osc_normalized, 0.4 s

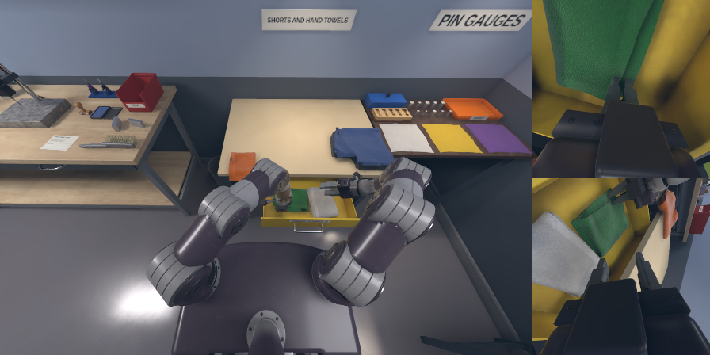R 451 -289 836, 29 76 -58, 19 55 81, 51. L 423 -78 698, 18 -1 -98, -98 0 -18, 11. Base. Head 0 56. Camera 14 -3 1592, 56 0 -83, 0 -100 0

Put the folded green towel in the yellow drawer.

[0.000, 0.000, 0.000, 0.000, 0.000, 0.000, -0.07, -0.005, 0.000, 0.021, 0.000, 0.000, 0.000, 0.79, 0.000, 0.000, 0.000, 0.000, 0.000]
